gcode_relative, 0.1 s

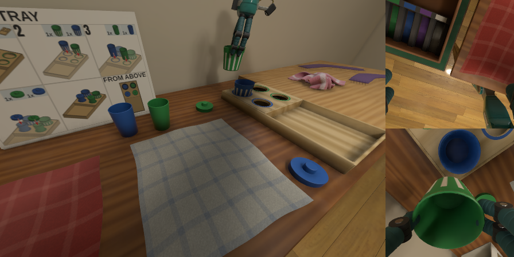R 453 -559 192, 11 9 -99, -64 77 0, 65, tips 0 -43 145, 12 39 146, -12 38 146. L 338 362 218, 0 0 -100, 0 -100 0, 126, tips 0 75 145, 12 -74 147, -12 -74 147. Base. Head -45 38. Camera 168 -60 260, 56 -56 -62, -71 -71 0

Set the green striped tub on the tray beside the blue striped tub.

T1 G91 G1 X0.0 Y0.0 Z0.0 A0.0 B0.0 C0.0 S49.8
M100 (base) -0.8 -1.6 -2.3
